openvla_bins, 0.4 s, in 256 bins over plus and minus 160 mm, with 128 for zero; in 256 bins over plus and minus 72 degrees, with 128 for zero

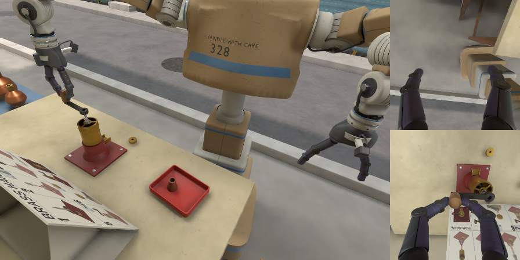R -408 -111 675, -6 79 61, 86 35 -37, 17, tips 0 -17 145, 0 17 146. L 365 102 580, -6 79 61, -94 -25 23, 126, tips 0 75 146, 0 -74 147. Base. Camera 1368, 6 -79 -61

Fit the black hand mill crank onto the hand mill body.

128 135 133 128 128 128 4 128 128 128 128 128 128 128 128 128 128 128 128 255 128 128 128 128 128 128 128 128 128
